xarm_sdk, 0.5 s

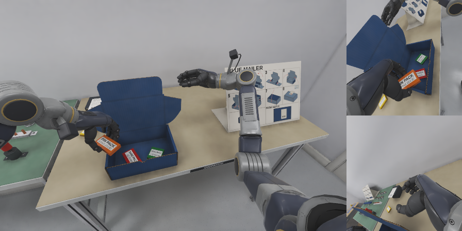R 641 -200 1101, 0 98 -21, 100 -1 0, 45, tips 15 17 125, 21 77 125, 4 77 125, -12 77 122, -27 80 109. L 465 105 1008, 0 0 -100, -64 77 0, 37, tips 15 -20 124, 21 -72 126, 5 -71 125, -12 -71 121, -28 -69 109. Base. Camera 117 -21 1363, 75 -20 -62, -26 -97 0
right.set_servo_cartesian([641.2, -200.3, 1100.5, -178.7, -78.0, 88.4])
right.set_gripper_position(396)
right.move_thumb(15.0, 17.1, 124.6)
right.move_index(20.9, 77.0, 125.2)
right.move_middle(4.0, 76.7, 125.3)
right.move_ring(-12.4, 77.5, 121.9)
right.move_little(-27.1, 79.5, 109.4)
left.set_servo_cartesian([465.4, 104.7, 1008.1, 179.8, 0.1, -140.3])
left.set_gripper_position(330)
left.move_thumb(15.2, -19.7, 124.3)
left.move_index(21.2, -72.4, 125.6)
left.move_middle(4.7, -71.5, 125.4)
left.move_ring(-12.3, -70.7, 121.3)
left.move_little(-27.7, -68.6, 109.4)
base.move(0.0, 0.0, 0.0)

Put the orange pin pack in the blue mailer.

right.set_servo_cartesian([641.9, -201.4, 1099.5, -178.6, -78.1, 88.3])
right.set_gripper_position(397)
right.move_thumb(15.1, 17.2, 124.2)
right.move_index(20.9, 76.8, 125.1)
right.move_middle(4.0, 76.1, 125.5)
right.move_little(-27.1, 79.0, 109.3)
left.set_servo_cartesian([485.3, -12.2, 981.0, 179.8, 0.1, -140.3])
left.set_gripper_position(194)
left.move_thumb(14.1, -34.5, 121.3)
left.move_index(21.0, -66.4, 124.5)
left.move_middle(4.1, -65.6, 124.2)
left.move_ring(-12.7, -68.2, 121.4)
left.move_little(-27.6, -68.5, 109.4)
base.move(-0.1, 0.0, 0.0)
